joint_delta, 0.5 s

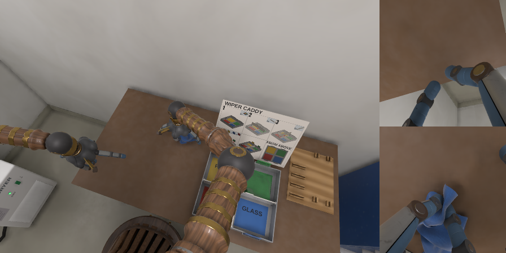R joints 19 65 -108 67 71 -65 56, 717 -52 43, 1 0 -100, 100 0 1, 0, tips 0 -11 183, 116 0 177, 0 8 183, -116 0 177. L joints 70 76 -131 134 39 -75 96, 436 284 158, 17 6 -98, -94 -30 -18, 18, tips 0 19 179, 146 0 157, 0 -19 179, -146 0 157. Torso joints 590. Base. Camera 257 -259 1090, 45 15 -88, 31 -95 0

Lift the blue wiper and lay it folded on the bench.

R514524498547507481524500t500539473i500500500m500450461r500500499 L500500500500500500500501i500500500m500500500r501500500 B500500500
